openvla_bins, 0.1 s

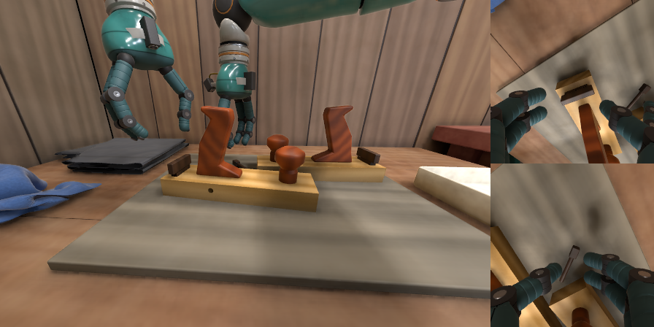R -22 -54 383, 0 94 33, 53 -28 80, 24, tips 0 -20 145, 12 21 146, -12 21 146. L -135 -61 275, 14 96 25, 62 -29 73, 59, tips 0 40 146, 12 -37 147, -12 -36 146. Base. Head -5 20. Camera 155, 0 -94 -34

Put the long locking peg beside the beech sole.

128 129 129 128 128 128 23 128 119 132 128 135 130 128 135 130 128 127 128 128 128 128 114 128 132 129 128 124 129 128 124 129 128 128 128 128 128
